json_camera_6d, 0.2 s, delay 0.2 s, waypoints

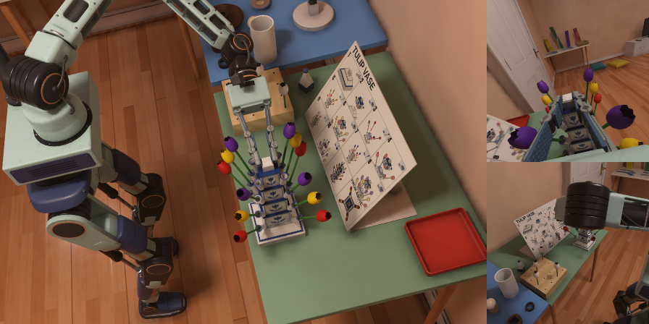R 50 -15 1186, 23 93 -28, -97 24 -1, 25. Base. Camera 1212, -13 -56 -82
{"arm": {"position": [0.050, -0.015, 1.186], "rotation": [-0.058, -0.270, -0.961, -0.971, 0.240, -0.008], "gripper": 0.025}, "base": [0.000, 0.000, 0.000]}

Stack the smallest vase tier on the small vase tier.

{"arm": {"position": [0.050, -0.015, 1.186], "rotation": [-0.066, -0.263, -0.962, -0.971, 0.239, 0.001], "gripper": 0.041}, "base": [0.000, 0.000, 0.000]}
